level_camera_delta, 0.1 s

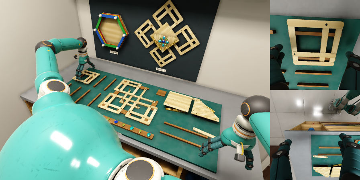R 317 519 309, 0 100 2, -93 -1 37, 126, tips 0 -75 146, 12 74 147, -12 74 147. L -352 652 1064, -1 100 0, 44 0 90, 126, tips 0 90 136, 12 -89 137, -12 -89 137. Base. Camera 1507, 1 60 80, 100 -2 0

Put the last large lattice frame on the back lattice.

R500500500t500500500i500500500m500500500 L500515498500500500500i500500500m500500500 B500500500
